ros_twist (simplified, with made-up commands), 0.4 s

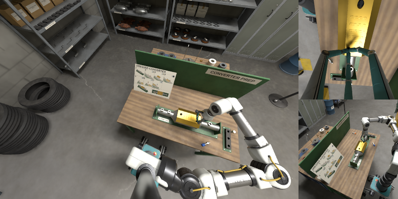R 466 -259 169, 0 0 -100, 95 -32 0, 1, tips 0 -4 200, 8 5 199, -6 4 200. Base. Camera 97 17 990, 41 19 -89, 41 -91 -1

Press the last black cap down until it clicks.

twist: {linear: {x: 0.002, y: -0.001, z: -0.019}, angular: {x: 0.00, y: 0.00, z: 0.00}}
gripper: {position: 0.000}
thumb: {thumb_x: 0.000, thumb_y: 0.007, thumb_z: -0.003}
index: {index_x: -0.012, index_y: -0.007, index_z: -0.002}
middle: {middle_x: 0.010, middle_y: -0.005, middle_z: -0.004}
cmd_vel: {linear: {x: 0.000, y: 0.000}, angular: {z: 0.000}}
